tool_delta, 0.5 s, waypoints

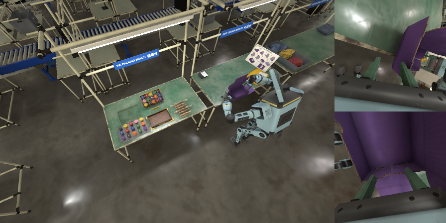R 1164 1660 1409, -6 100 -3, -45 0 89, 75. L 844 1657 1198, 45 70 56, 57 -71 42, 50. Base. Camera 2548, -3 85 52, 100 4 0

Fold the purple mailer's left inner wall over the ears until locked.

R499499512501500499501 L511531532495496513501 B500500500
